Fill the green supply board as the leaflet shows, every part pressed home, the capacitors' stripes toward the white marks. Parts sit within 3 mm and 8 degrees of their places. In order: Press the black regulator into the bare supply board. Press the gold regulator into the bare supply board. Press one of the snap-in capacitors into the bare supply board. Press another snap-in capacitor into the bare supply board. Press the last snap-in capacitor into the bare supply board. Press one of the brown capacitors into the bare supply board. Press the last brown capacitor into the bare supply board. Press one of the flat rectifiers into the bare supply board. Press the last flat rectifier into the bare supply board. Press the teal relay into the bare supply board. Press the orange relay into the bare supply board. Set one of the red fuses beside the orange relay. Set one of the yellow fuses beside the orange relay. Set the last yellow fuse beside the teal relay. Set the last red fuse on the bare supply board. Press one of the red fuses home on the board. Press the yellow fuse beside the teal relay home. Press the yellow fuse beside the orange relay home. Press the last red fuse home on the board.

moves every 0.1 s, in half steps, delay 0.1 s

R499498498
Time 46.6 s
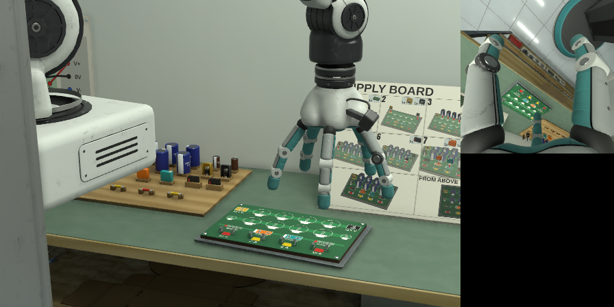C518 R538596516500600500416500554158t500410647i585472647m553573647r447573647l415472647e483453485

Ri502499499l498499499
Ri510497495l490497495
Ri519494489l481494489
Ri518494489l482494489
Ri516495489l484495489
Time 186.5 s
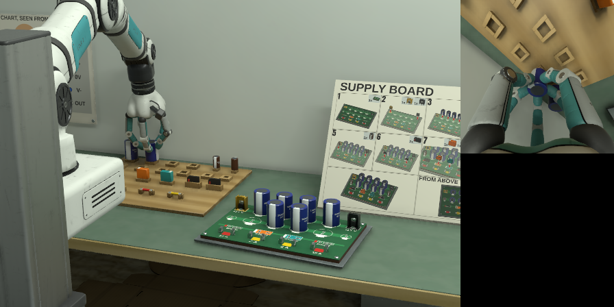C518 R446638712507599516411499545028t500480644i520494645m513518645r487519645l480493645e431538608

R501492497
R501486497
R503482496
R503476494
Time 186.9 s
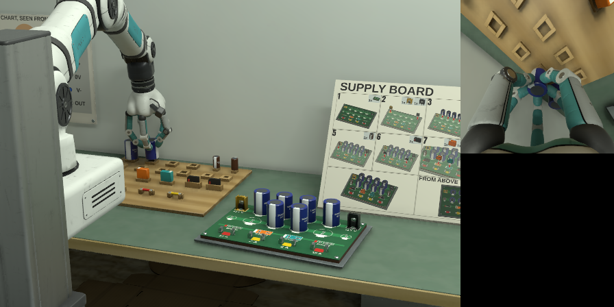C518 R446636712507599516410499545028t500480644i520494645m513518645r487519645l480493645e431537608

R506470486500504500500
R521450462501516502500
R539438435499528503500
R555450411497540504500
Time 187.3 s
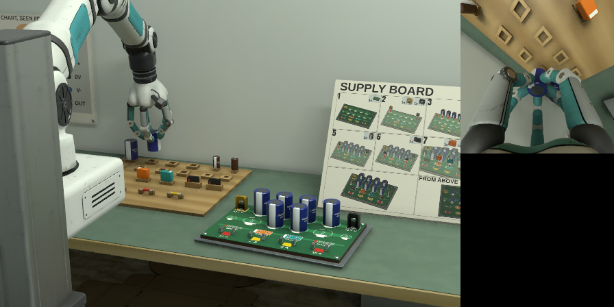C518 R451626704508599515416498555028t500480644i520494645m513518645r487519645l480493645e432524602

R564476393496548505500
R569490385496552505500
R571496385496552502500
R571498385496552500500
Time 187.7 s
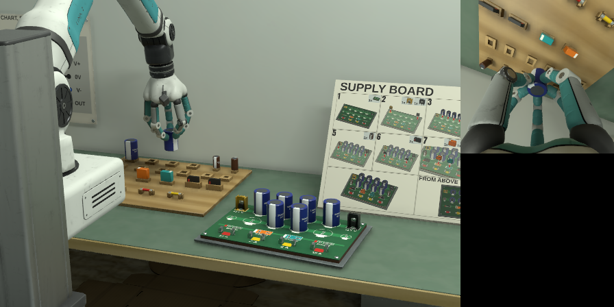C518 R464623684509599510439497579028t500480644i520494645m513518645r487519645l480493645e436512592

R569498385496552502500
R569496385498550501500
R569498385497550499500
R569498385496552497500
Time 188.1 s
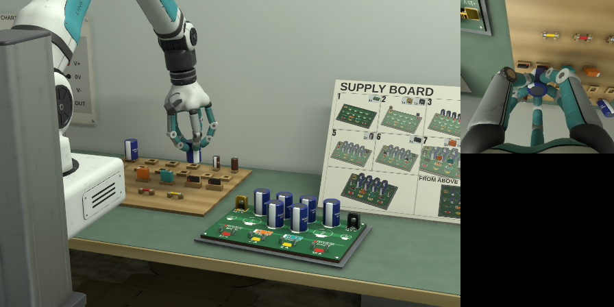C518 R479623658511599505473498596028t500480644i520494645m513518645r487519645l480493645e441501580

R570498387496552497500
R570496387498552496500l545516453
R569498385498552496500
R569498385498550496500
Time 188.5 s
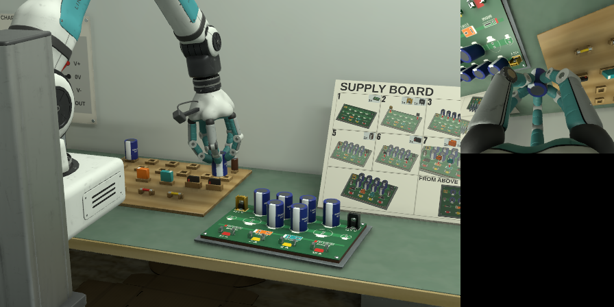C518 R494623633514599499513499599028t500480644i520494645m513518645r487519645l480494645e446494569

R567500389500548496500m470461449
R557510405499542494500
R545522425499534494500
R527538457498520496500
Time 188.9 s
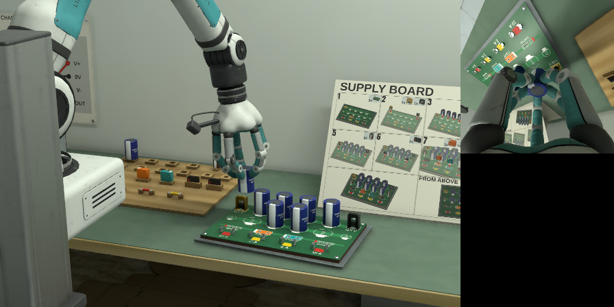C518 R507625611516599494546498589028t500480644i520494645m513518645r487519645l480494645e450491560

R512548480499508498500
R502538495
R499520498
R499506498500500500500
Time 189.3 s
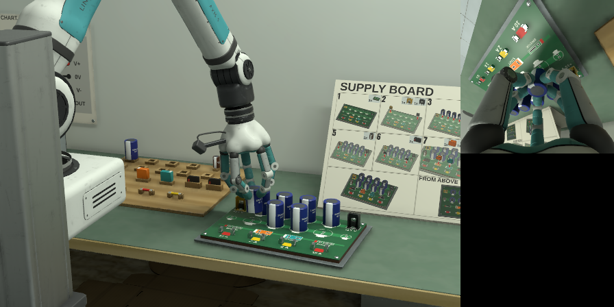C518 R510634607516598492551498586028t500480644i520494645m513518645r487519645l480494645e456495563

hold
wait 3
R497500499
hold
hold
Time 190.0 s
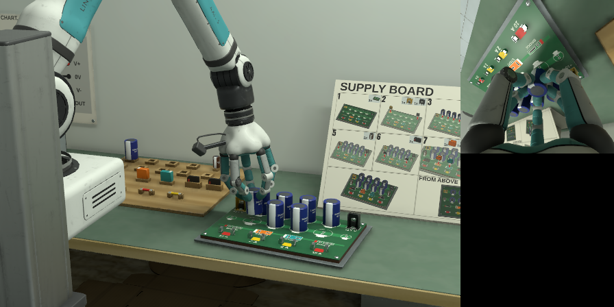C518 R510634607516598492552498586028t500480644i520494645m513518645r487519645l480494645e456495563

hold
R499504498505502506500
R498510496508504512500
R500510496506502508500
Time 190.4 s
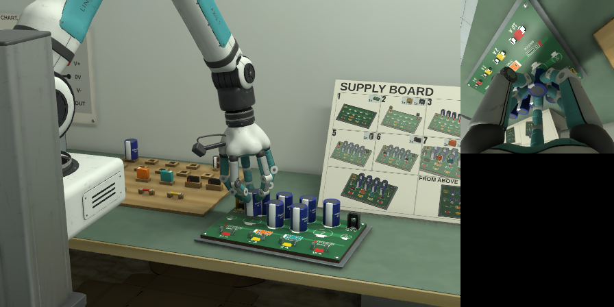C518 R510635607513599494552498585028t500480644i520494645m513518645r487519645l480494645e456495563

R498506496
R497504499
R499504498t500534472i454515450r528458451l545517454
R499508498
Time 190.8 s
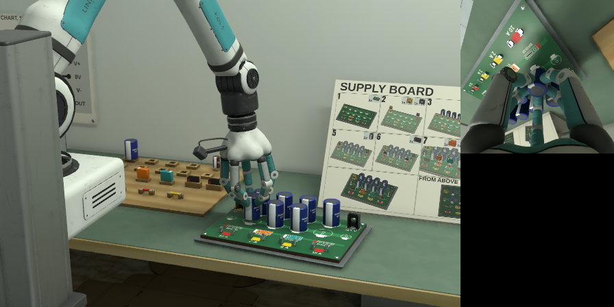C518 R509637607511599496553498585028t500480644i520494645m513518645r487519645l480494645e458496563

R499512498
R499520498
R499528498
R498534496t500535471i454514452m472460452r529459451l546514452
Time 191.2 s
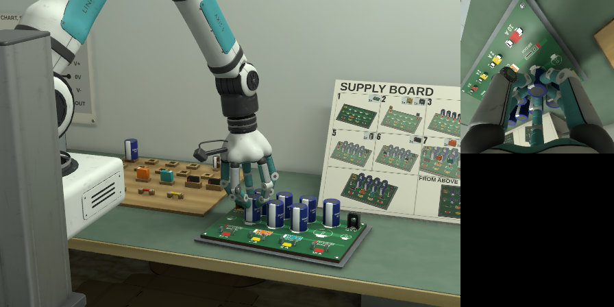C518 R510638607511599496553497585028t500480644i520494644m512518645r487519645l479494645e459497564

R499538498
R499530498
hold
hold
R499520498
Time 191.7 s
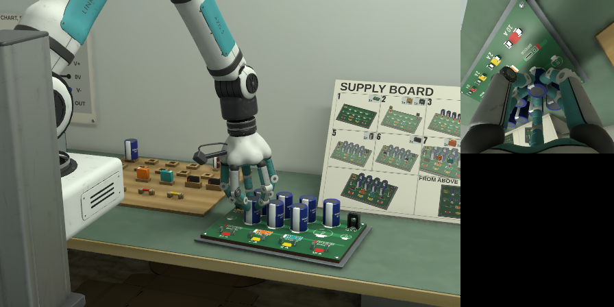C518 R510639607512599497553497585027t500480644i520494644m513518645r487519645l480493644e459497565

R499508498
R499500498
R499494498
hold
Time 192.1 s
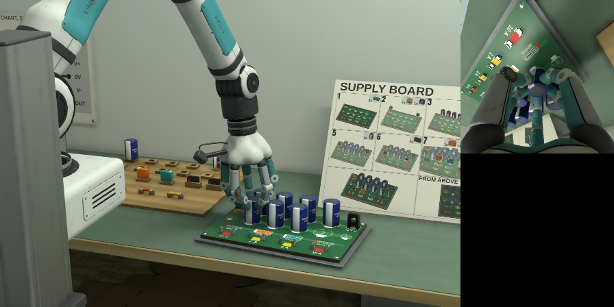C518 R510639607511599496553498585028t500480644i520494645m513518645r487519645l480493644e459497564

hold
R499496498t500528480i461513466m476467467r524466467l539513467
R499500498t500510495i484505492m490486492r510486492l516505492
Rt500499500i499500500m500499500r500499500l501500500
Ri500500499m500501500r499500500l500500499
Rt500500499i500500499l500500499
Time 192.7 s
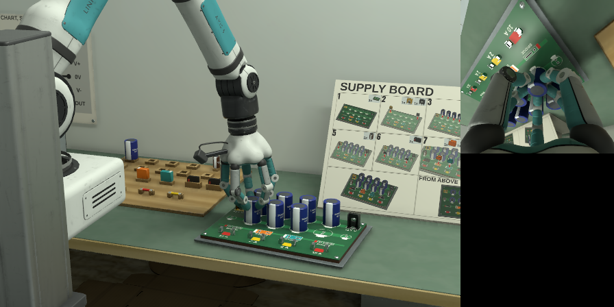C518 R510639607511599496553497585030t500478645i521493646m514519646r487519646l478493645e459497564

R499500498t500500499m500500499r500500499
R499490498i500500499m500500499r500500499l500500499
R497476499
R494456505501502502500
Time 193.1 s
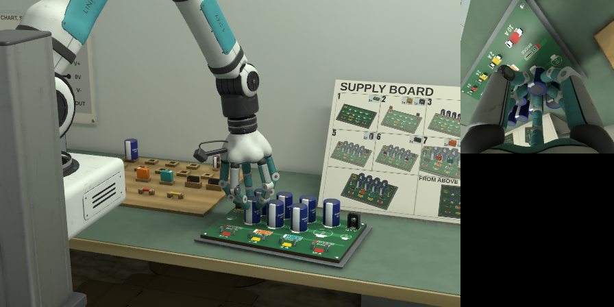C518 R510638607511599496553498585034t500476644i523492645m515520645r485521645l477492645e459497564

R485444519503504501500l501501500
R467458544504510500500t500498501i503499501m501502501r499501501l498500501
R446480570504516500500t500497502i504499502m502502501l497499502
R435494592505520502500t500496502i504499502m502503501r498502501
